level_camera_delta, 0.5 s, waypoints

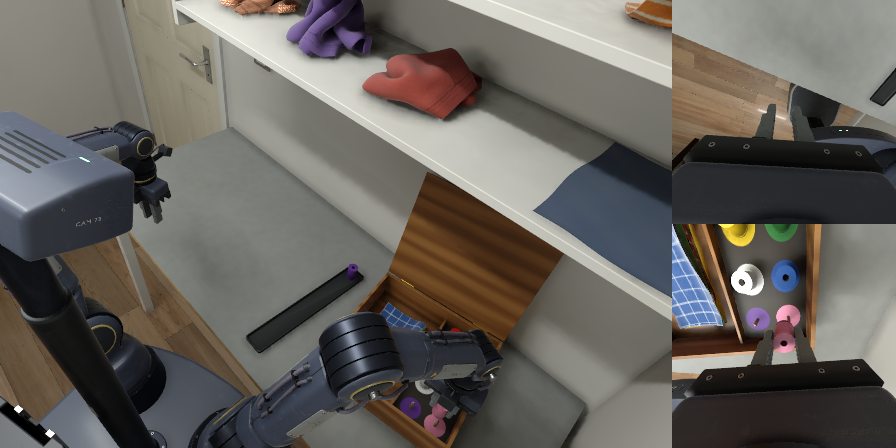R 322 906 379, 0 100 -1, 81 0 -59, 29. L -382 793 782, 0 100 0, 88 0 -48, 23. Base. Camera 1835, 7 70 71, 99 -10 0

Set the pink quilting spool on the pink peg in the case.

R508522493500500499496 L500500500 B500500500
